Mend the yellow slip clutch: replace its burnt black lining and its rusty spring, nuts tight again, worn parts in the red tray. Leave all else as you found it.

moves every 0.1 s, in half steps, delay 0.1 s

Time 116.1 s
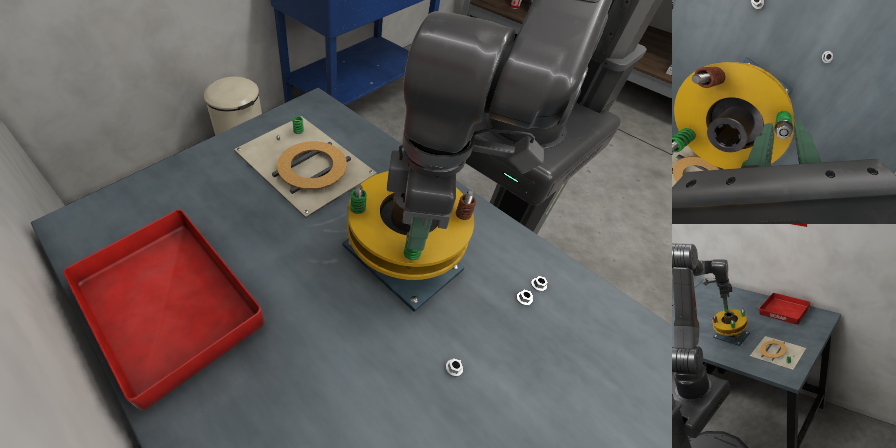C550 R528606332500600500461500408025e579496390

R501500503500618500500
R501500503500616500500
R501498503500616500500
R502498501500616500500
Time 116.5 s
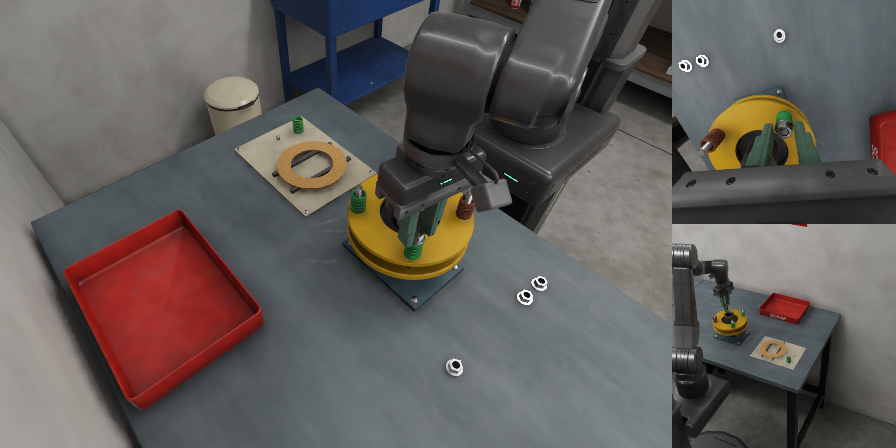C550 R528607332500600500408500460025e579496390

R502498501500616500500
R501498503500616500500
R501498503500618500500
R501498503500618500500
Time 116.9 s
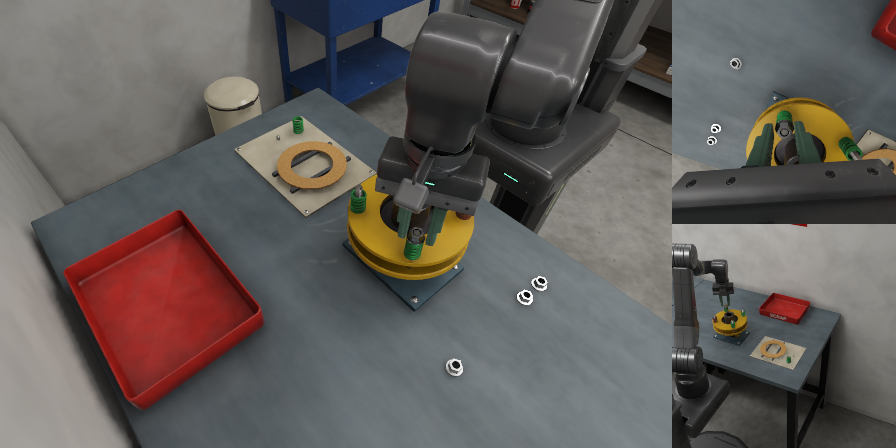C550 R528606332500600500416500554025e579496390

R499500502500616500500
R499500502500616500500
R501498503500618500500
R501498503500618500500
